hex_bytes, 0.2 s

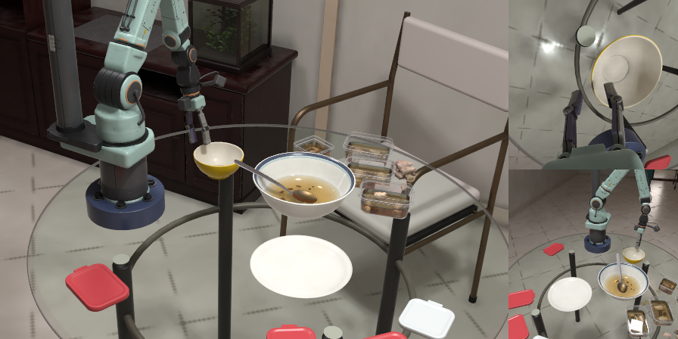R -107 815 1544, 18 97 -14, 76 -22 -61, 33. Camera 1641, 2 50 86, 100 -3 0

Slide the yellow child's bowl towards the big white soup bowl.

7FC80389A800800800A43
